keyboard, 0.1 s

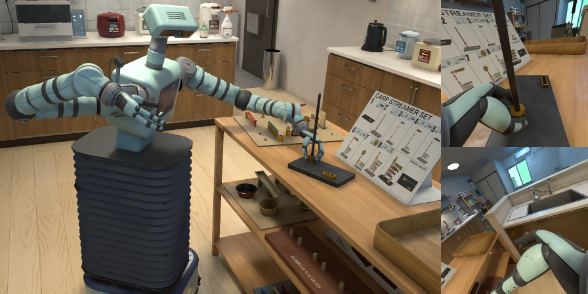R -150 389 1128, 85 39 35, 28 21 -94, 81, tips 13 -10 103, 18 89 104, 3 90 105. L 369 695 1566, -13 81 -57, -98 -1 20, 19, tips 14 -25 104, 21 -55 105, 5 -56 105. Base. Camera 732, 1 39 92, 100 -3 0

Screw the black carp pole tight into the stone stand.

L> d1 r1 e9 x15
